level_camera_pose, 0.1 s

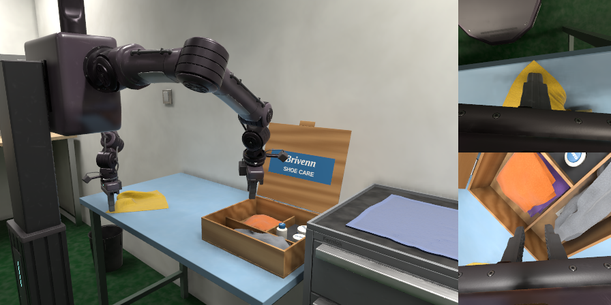R 71 347 1009, -3 93 37, 7 38 -92, 28. L -489 509 1274, 1 100 0, -55 0 83, 0. Base. Camera 523, 0 21 98, 100 0 0
R518587502497593537507538408028 L378627568501600500445500583000 B500500500

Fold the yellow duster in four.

L375628566500600500445500584000
